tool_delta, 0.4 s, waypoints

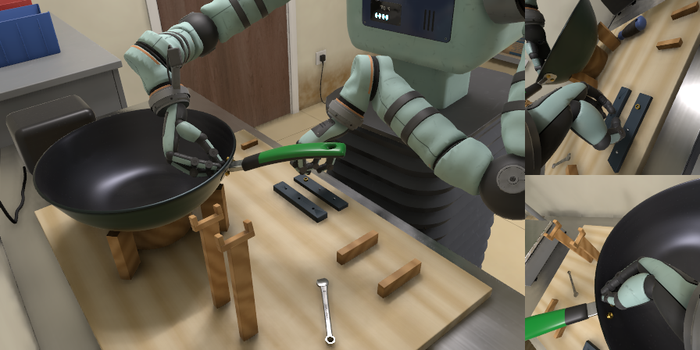R -99 380 602, 83 46 -31, -55 57 -61, 0, tips 13 35 104, 18 41 105, 3 40 105. L 62 491 723, -2 100 -10, 97 4 24, 2, tips 15 -28 90, 16 -51 91, 6 -36 62. Base. Camera 1397, -4 56 83, 100 7 0

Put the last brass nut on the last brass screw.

R500500501500500500501t501505498i499496498m500500500 L530491507499483523502t500501500i500499500m500500501 B500500500
